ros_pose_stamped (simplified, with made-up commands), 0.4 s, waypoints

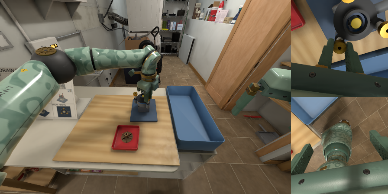R 382 -267 285, 0 0 -100, -32 -95 0, 110. L 561 63 151, 1 0 -100, 90 -44 1, 22. Camera 178 13 493, 75 12 -65, 16 -99 0
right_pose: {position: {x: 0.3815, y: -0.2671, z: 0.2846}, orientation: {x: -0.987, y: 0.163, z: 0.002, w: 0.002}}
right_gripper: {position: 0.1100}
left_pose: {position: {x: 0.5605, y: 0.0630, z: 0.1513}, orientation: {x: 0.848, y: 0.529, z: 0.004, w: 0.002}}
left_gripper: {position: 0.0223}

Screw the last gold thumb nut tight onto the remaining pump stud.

right_pose: {position: {x: 0.3817, y: -0.2670, z: 0.2845}, orientation: {x: -0.987, y: 0.163, z: 0.003, w: 0.002}}
left_pose: {position: {x: 0.5617, y: 0.0642, z: 0.1517}, orientation: {x: 0.996, y: 0.093, z: 0.004, w: -0.001}}
left_gripper: {position: 0.0135}
